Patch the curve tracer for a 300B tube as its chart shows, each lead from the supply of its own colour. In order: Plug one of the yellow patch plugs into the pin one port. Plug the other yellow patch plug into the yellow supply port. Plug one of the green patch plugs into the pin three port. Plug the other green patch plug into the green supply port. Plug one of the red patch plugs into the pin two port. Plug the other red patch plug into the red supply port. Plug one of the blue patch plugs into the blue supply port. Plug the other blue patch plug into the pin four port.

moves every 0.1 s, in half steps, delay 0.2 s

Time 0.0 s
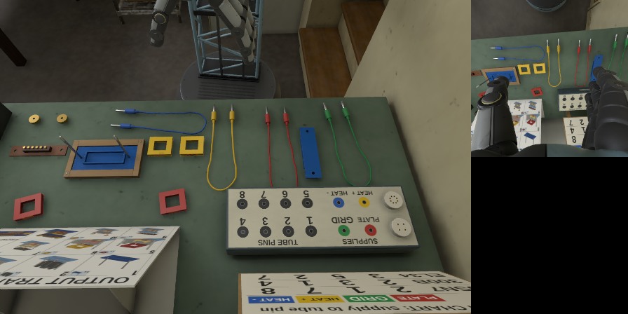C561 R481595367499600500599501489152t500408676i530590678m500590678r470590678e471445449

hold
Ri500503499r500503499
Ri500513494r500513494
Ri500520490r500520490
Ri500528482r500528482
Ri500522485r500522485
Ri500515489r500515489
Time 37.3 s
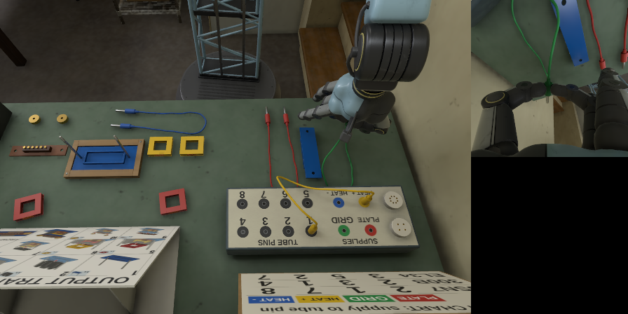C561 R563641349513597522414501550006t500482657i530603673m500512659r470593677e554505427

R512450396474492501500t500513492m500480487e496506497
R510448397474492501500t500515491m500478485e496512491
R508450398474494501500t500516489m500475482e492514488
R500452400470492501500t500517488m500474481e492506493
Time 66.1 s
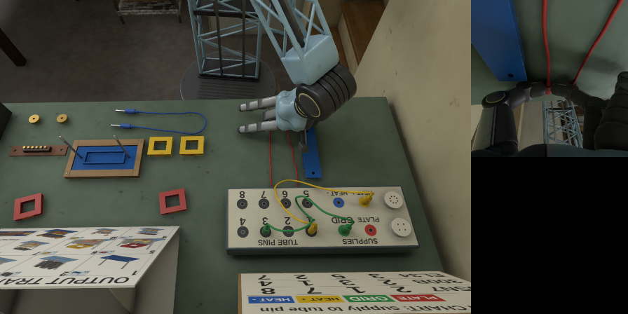C561 R530666371488590542401489495007t500482658i530622659m500512660r470620661e482521399

R498404454479512521500t500505498i500493506r500501499
R498412432469518533500i500497503m500493496e572418529
R499416420464522535500t500506497m500492496r500502499e587426533
R499418416459524535500m500491495
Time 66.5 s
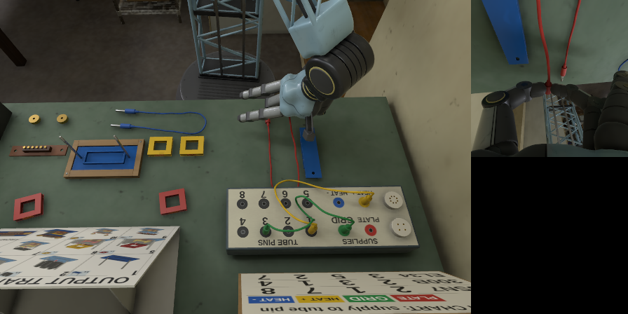C561 R529650366483592535402482501006t500482658i530618663m500512660r470615665e483507402

R497418415457524534500t500507497m500490495
R496422413455522535500t500507496m500489494
R497430411451522533500t500508496m500488494r500499500
R497442406447524532500m500487493
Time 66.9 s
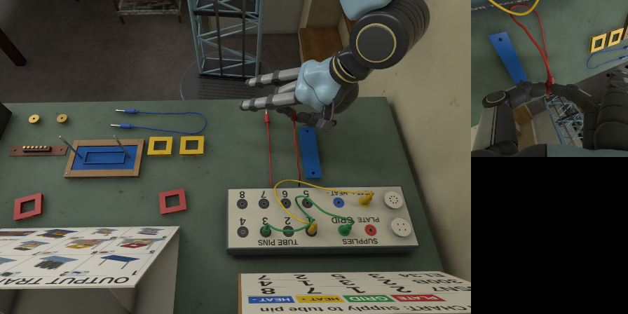C561 R528632348465592514411462526006t500482658i530615665m500512660r470616664e500493409

R494454401442524532500t500509495r500498502
R495470398440524532500i500501499m500486492r500495504e598538515
R495486393434522530500t500510494m500485491r500494504e601560511
R494500392432518529500r500498501
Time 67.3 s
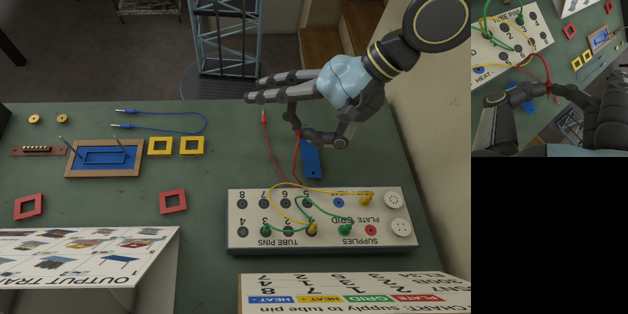C561 R527620331447585493425458552006t500482658i530615665m500512660r470615665e517492414

R494506396432516524500t500511494m500483490r500499500
R496510400434512521500i500502498r500498501
R496530418444508518500e536620487
R497556439458504514500t500512493i500502498m500481488r500496502e521626483
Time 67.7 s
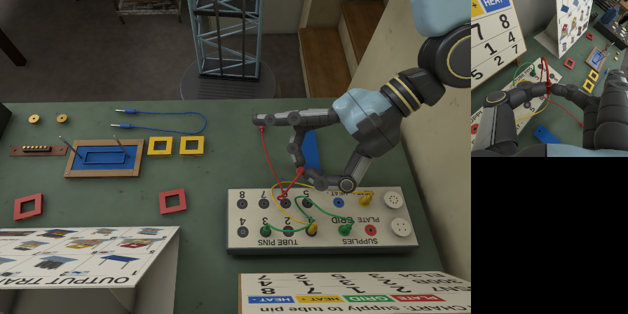C561 R525617305427560466445478581006t500483658i530613667m500512660r470611667e534508414

R496572464475500508500
R497572486488498503500t500513492i500504497m500480487r500497502
R499562498495498503500
R498552501t500514491i500504497m500479486r500496502
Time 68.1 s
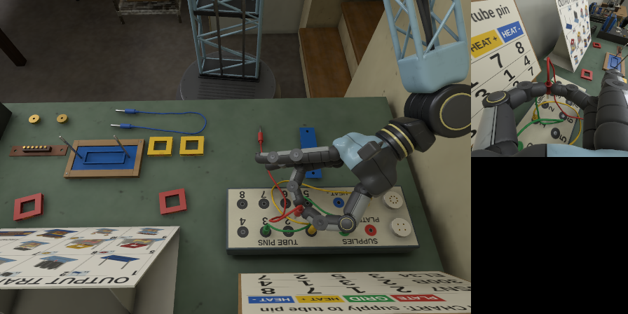C561 R525625292421542455450499587006t500483658i530609670m500512660r470607670e540533411

R500534500t500512493i500501499m500482489r500492504
Rt500510494i500499500m500485491r500492504
Rr500493504
hold
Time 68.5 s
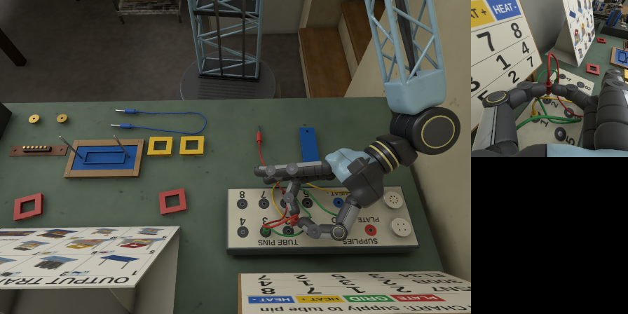C561 R525636291421540454450500586006t500483658i530608670m500512660r470602672e540543410

hold
R496508495504500498500
R491516491
R492520493504500498500
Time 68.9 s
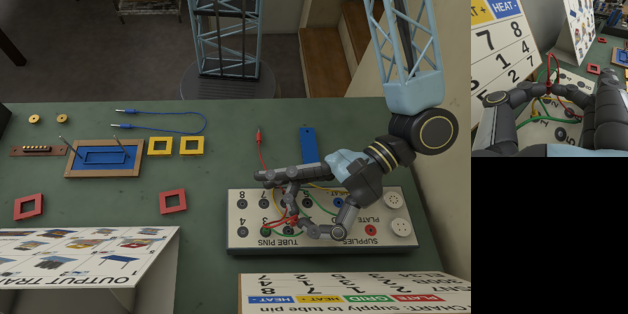C561 R525636291421540454449500586006t500483658i530602674m500512660r470596676e540543410

R498516496
R500516500
R499518503
R501514502504500503500
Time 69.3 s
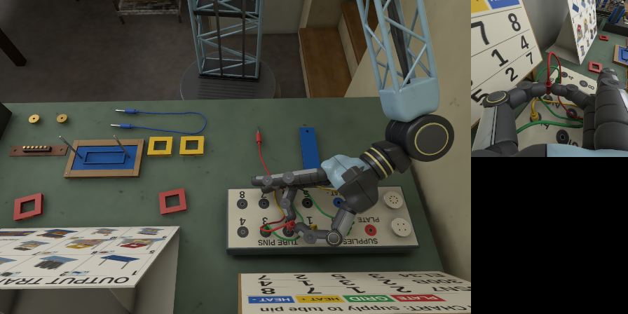C561 R524639290421542455450499586006t500483658i530602674m500512660r470595676e538547409

R504510505507500505500t500511494i500506496m500483490r500499500
R503512505507500505500t500513493m500480488
R500514504504500503500t500515491m500478485
R499514503t500517490m500475483
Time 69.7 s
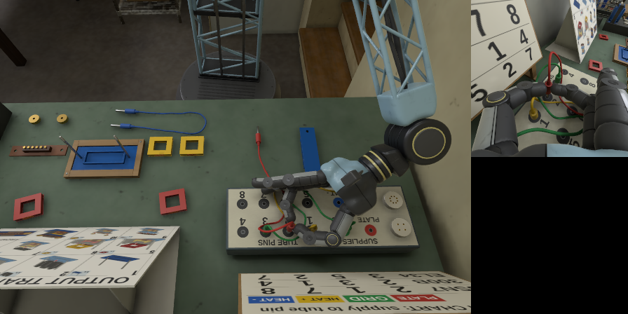C561 R524642290421542456450496586006t500483658i530602674m500512661r470595676e538551409

R499514503t500519488m500472480
R499512503t500521487m500470478
R499508503m500470477
Rt500521486
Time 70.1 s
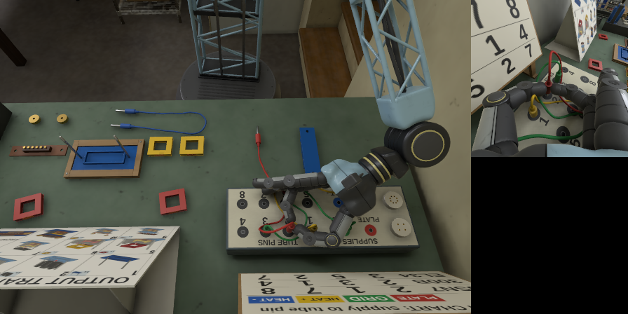C561 R524644290420542456450495586006t500483659i530603673m500512661r470595676e538554410

Rm500469477
hold
R497506504502500499500
R497504504507502488500t500516490i500510494m500477484r500507497
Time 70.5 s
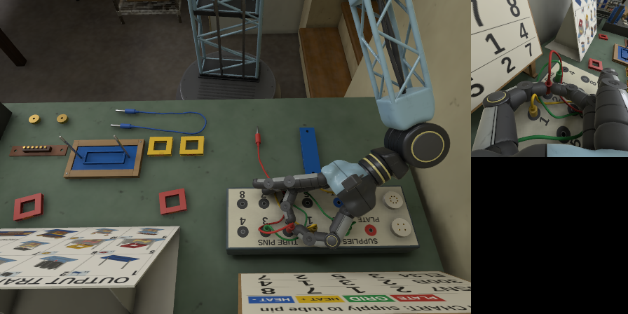C561 R524645290420542456450494586005t500483659i530603673m500512661r470595676e538555410

R496500502515502477500t500505496i500517488m500493493r500513493
R496494502521502470500t500497499i500515490m500506498r500526484
R495486498523504469500t500496499i500515487m500508498r500517489
R494480496523504469500t500496499m500508499r500515489
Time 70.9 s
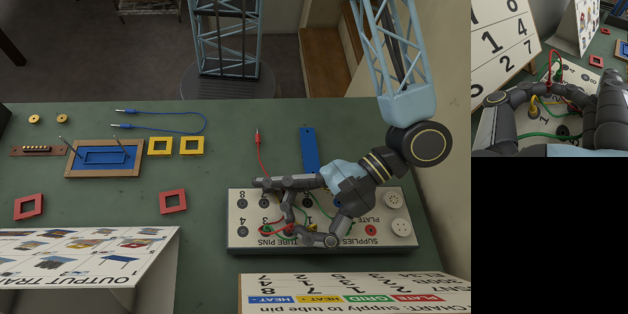C561 R524645291424550460450493586005t500483659i530609669m500512662r470600673e535550408

R493480495522502467500i500507494m500504501r500509493
R493480495522502467500t500499500
R491480495521504470500
R495488498513502480500
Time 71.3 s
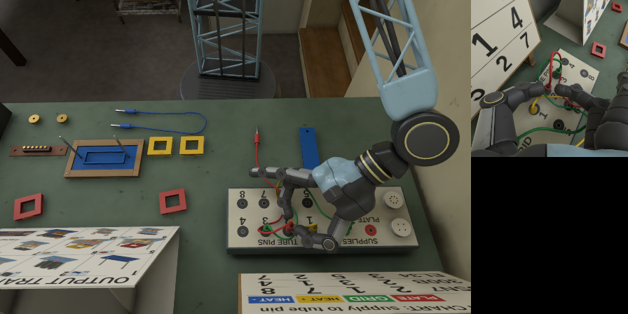C561 R523643291437572471450491586017t500479658i530624657m500519659r470622660e524539404

hold
hold
hold
hold
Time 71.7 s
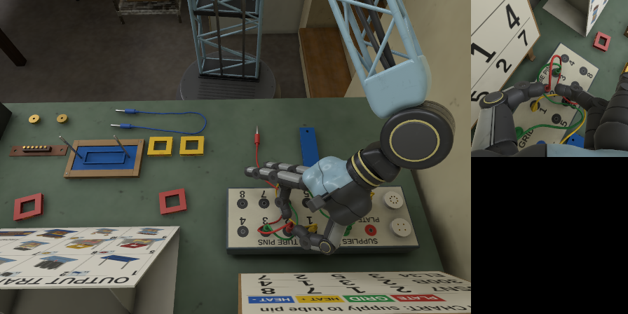C561 R523640290447582479450490586017t500479658i530625657m500519660r470625657e516536401

hold
R498498501
hold
R497498499
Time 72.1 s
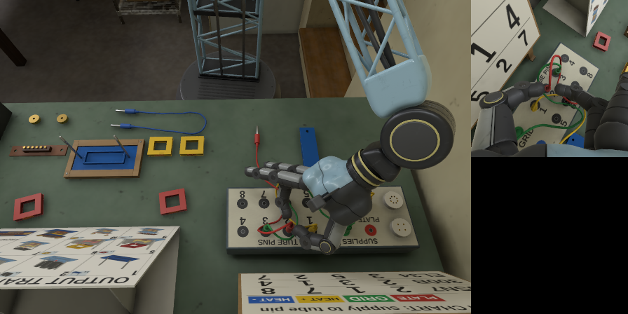C561 R523640290447582479450490586017t500479658i530625657m500519660r470625657e516536401

hold
hold
hold
Rt500504500m500496500
Rt500506500m500495500
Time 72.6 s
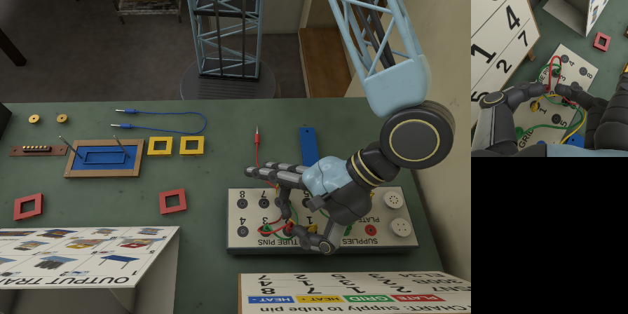C561 R522640290447582479450490586017t500479658i530625657m500519660r470625657e516536401

Rm500495500
Rt500504500m500495500
Rt500503500m500495500
Rt500503500m500495500
Rt500504500m500495500
